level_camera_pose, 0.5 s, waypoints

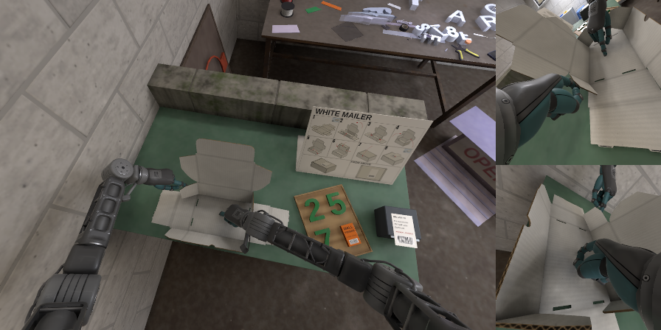R -51 865 138, 1 100 -2, -79 2 61, 0, tips 33 78 95, 29 111 121, 6 40 64, -10 38 59. L -315 824 269, 1 100 1, -97 1 -25, 0, tips 33 -78 95, 29 -109 122, 6 -40 64, -10 -38 59. Base. Head -5 66. Camera 1737, 0 91 41, 100 0 0
R487716285501600498421502561000t500500500i500500500m500500500r500500500 L421706317501600501403501475000t500500500i500500500m500500500r500500500 B500500500 E500500

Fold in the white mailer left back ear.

R488719284506600496421508561000t500500499i498493502 L432702309500600500407500463000i507497498
